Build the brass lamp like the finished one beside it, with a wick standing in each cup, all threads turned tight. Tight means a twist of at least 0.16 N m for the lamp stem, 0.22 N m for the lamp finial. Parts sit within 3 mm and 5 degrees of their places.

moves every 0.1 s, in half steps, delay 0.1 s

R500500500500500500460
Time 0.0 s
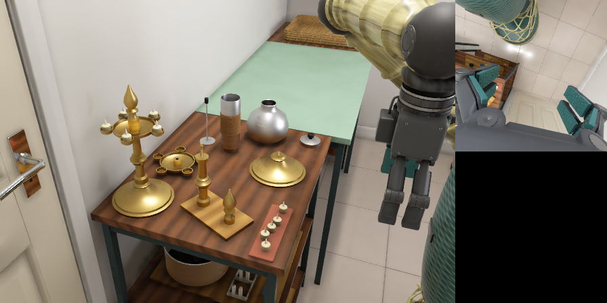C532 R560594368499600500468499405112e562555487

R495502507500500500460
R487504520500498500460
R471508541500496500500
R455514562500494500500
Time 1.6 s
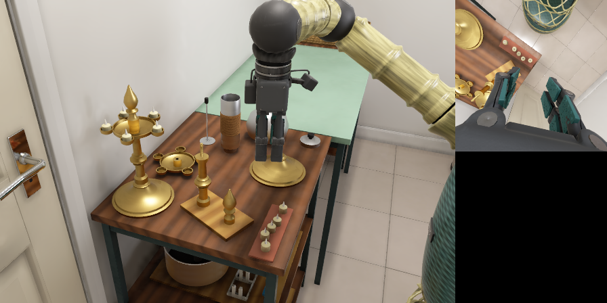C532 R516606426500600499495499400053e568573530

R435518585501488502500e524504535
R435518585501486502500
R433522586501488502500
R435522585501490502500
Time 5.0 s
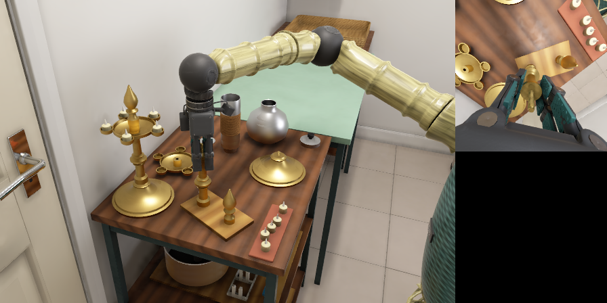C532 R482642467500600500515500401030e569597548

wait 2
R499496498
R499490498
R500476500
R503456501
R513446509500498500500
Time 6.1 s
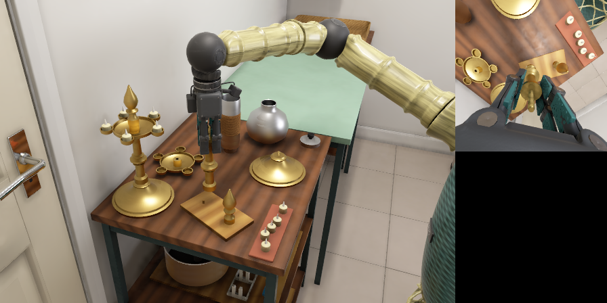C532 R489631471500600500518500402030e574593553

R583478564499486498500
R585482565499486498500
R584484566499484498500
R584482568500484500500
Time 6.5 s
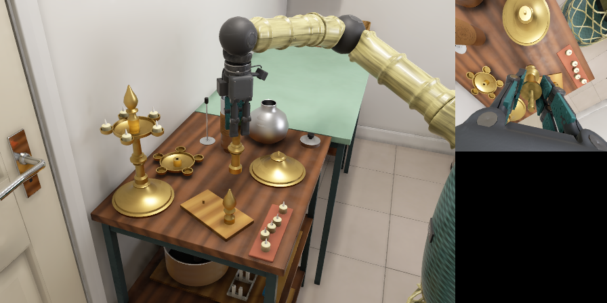C532 R507627485500600500528500404030e590594567

R584482568502486499500
R584482566501486497500
R580484563499488498500e581522547
R568488553500490500500
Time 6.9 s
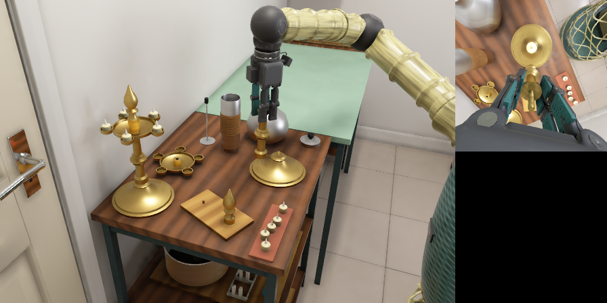C532 R525624500500600500539500408030e609596579

R550496538
R528502520501496497500
R510504506
R502504499500500500500
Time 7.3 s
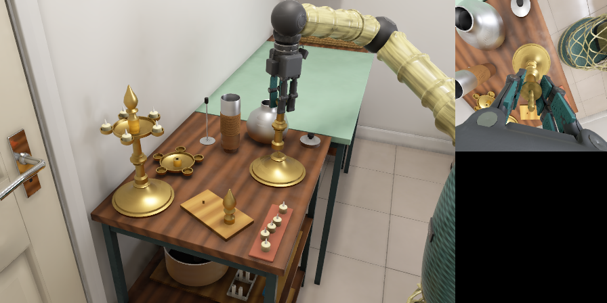C532 R536624508500600500544500410030e621600586

R501502497
R502500499
hold
hold
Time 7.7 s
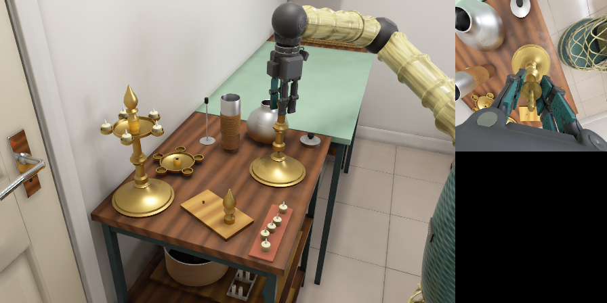C532 R536625509500600500544500410030e622600586

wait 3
R499494498
hold
R501494497
R501496497
hold
hold
R501498497
R501502497
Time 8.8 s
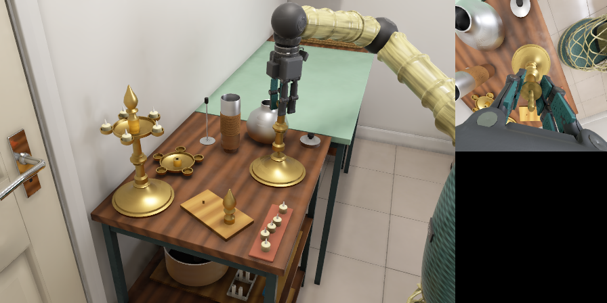C532 R536625508500600500544500410030e621600586

R502504499
R504506498
R504506498
R501506497
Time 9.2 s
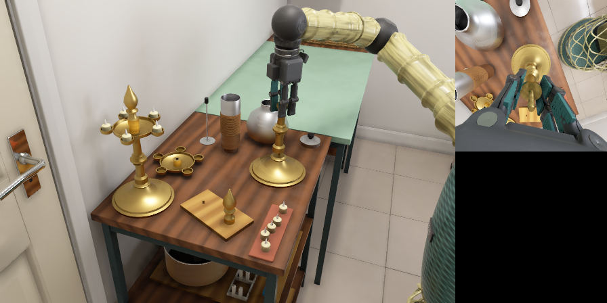C532 R537627508500600500544500410030e622601586

R499504498
R499504498
R499506498
R500504500
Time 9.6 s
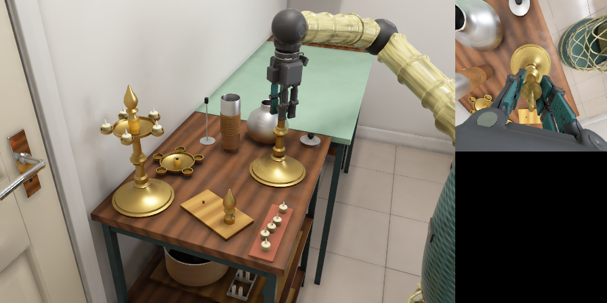C532 R537629508500600500544500410030e622602586

R501500497
hold
hold
R501502497500522500500
R501502497500550500500
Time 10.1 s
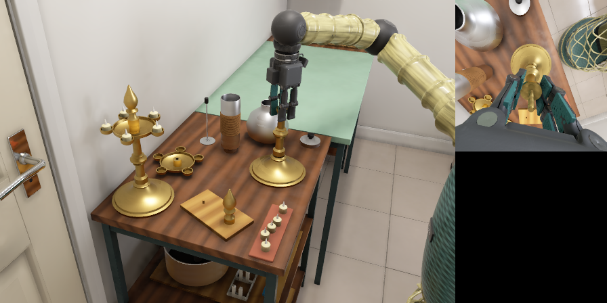C532 R536629508500600500542500409030e622602586

R499502498500576500500e504492498
R499502498500596500500
R499502498502606499500
R499502498502606499500
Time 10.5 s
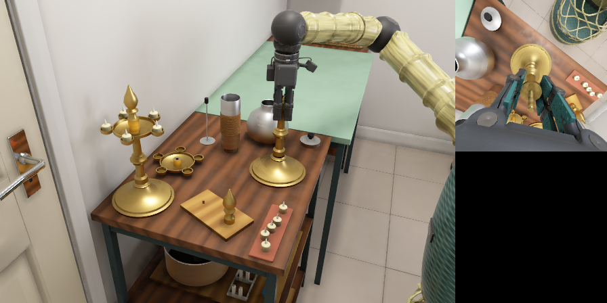C532 R536629508500600500482500402030e623600586

R499502498502604499500e507480496
R499502498502606499500
R499502498502606499500
R499502498502606499500e507482496
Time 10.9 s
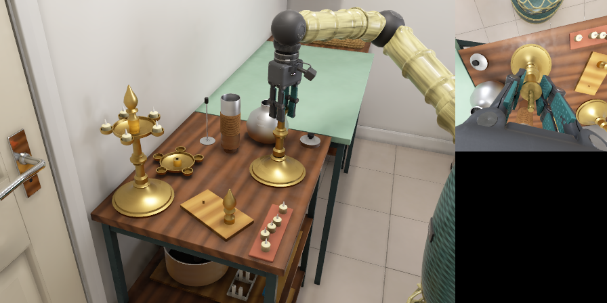C532 R536630508500600499417500444030e625595585

R499502498502606499500
R499500498502606499500
R499500498502604499500
R499500498502604499500e506482495
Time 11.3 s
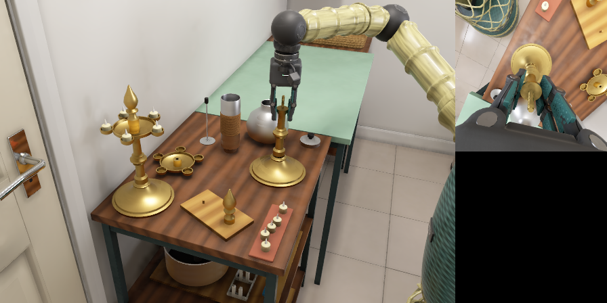C532 R536630508500600500402500519030e627590584

R500500500500606500500
R500500500500604500500
R500500500502606499500
R500500500502606499500e507476492
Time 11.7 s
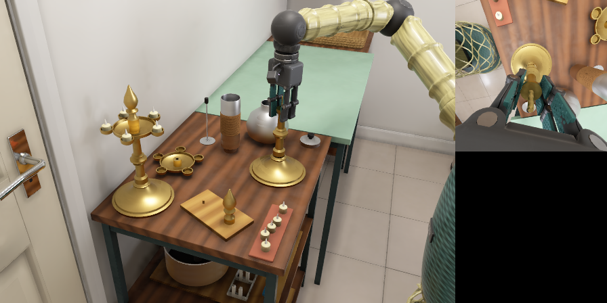C532 R536630508500600499445500583030e629585583

R499500498502606499500
R500500500503606501500
R500500500503606501500
R500500500502604499500e508476489
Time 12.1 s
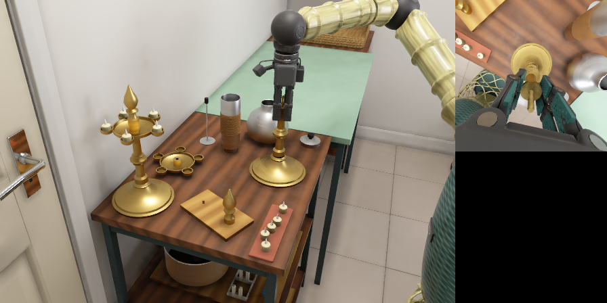C532 R536630508500600499521501598030e631579581

R500500500502606499500
R500500500502606499500
R500500500502604499500e505468484
R500500500504606498500
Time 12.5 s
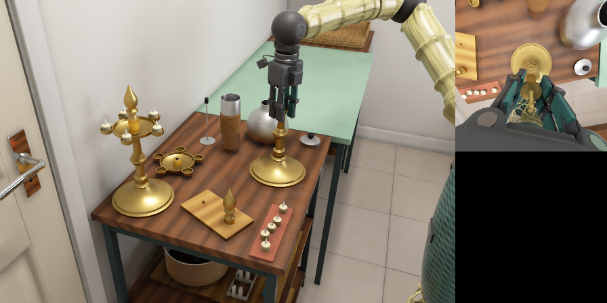C532 R536630508499600499585501553030e634573578

R500500500502606499500
R500500500502606499500e508468480
R500500500502604499500
R500500500502574499500
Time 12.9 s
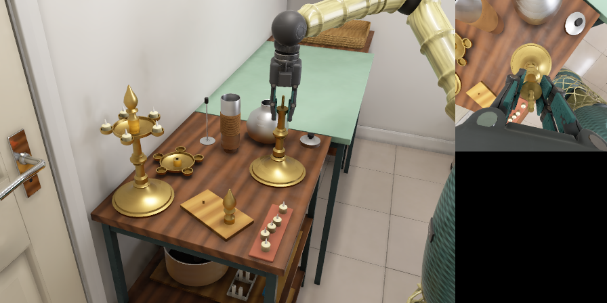C532 R536630508499600500597500477030e636566574

R500500500502532499500
hold
hold
R500496500500500500500
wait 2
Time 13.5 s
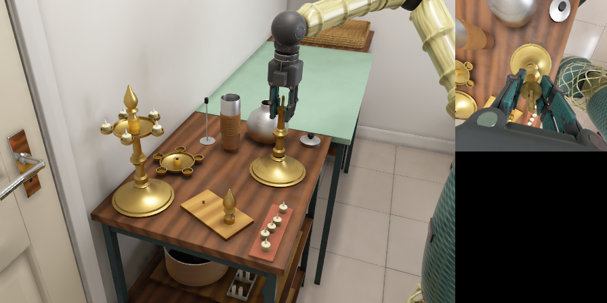C532 R536630508500600500589500455030e637562572

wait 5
R500498500500476500513
R499504498500448500500
R499504498499424498500
R499502498499404498500e487536520
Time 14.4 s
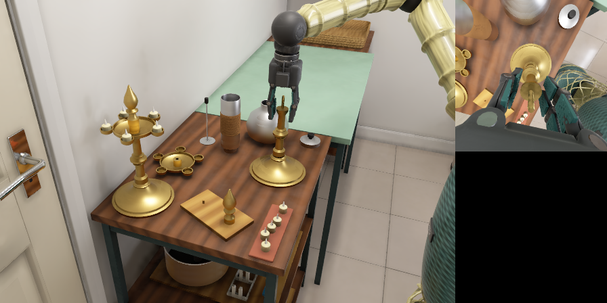C532 R536630508500600500598500479043e636564573

R500500500500396500500
R500500500498394501500
R499500498499396498500
R501500497499396498500e487532515
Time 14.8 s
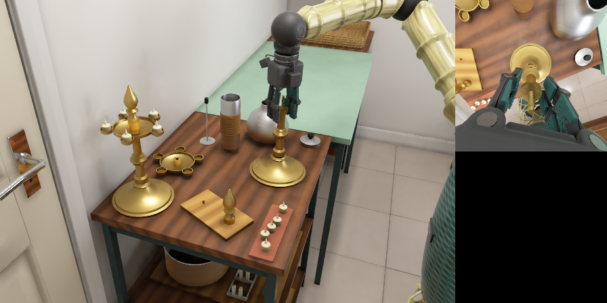C532 R536630508500600500584500554043e634571577

R501500497500394500500
R500500500498394501500
R500500500499396498500e489532514
R499500498499396498500
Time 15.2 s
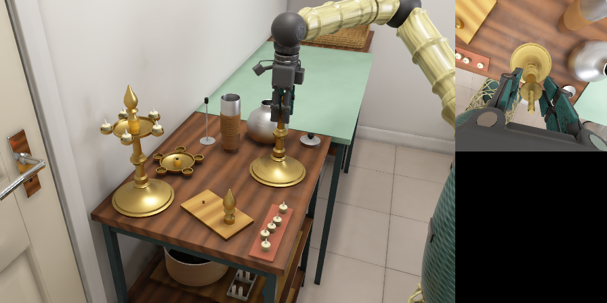C532 R536630508500600500521500598043e632578580

R499500498500396500500
R499500498498394501500
R501500497497394499500e489528510
R500500500499394498500
